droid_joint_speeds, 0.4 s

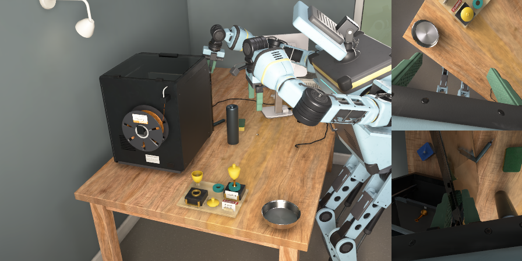R joints 112 64 -67 71 73 -99 -81, 560 -572 352, 23 -14 -96, -96 10 -25, 19. L joints 127 21 -71 86 -77 115 -110, 480 94 448, 0 0 -100, 0 -100 0, 110. Torso joints 445. Base. Camera 830 1488 1082, -7 -88 -46, -99 12 -7

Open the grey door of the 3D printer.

[-0.01, 0.12, -0.01, 0.20, 0.06, -0.01, 0.49, 0.85, 0.00, 0.00, 0.00, 0.00, 0.00, 0.00, 0.00, 0.00, 0.000, 0.000, 0.000, 0.000]
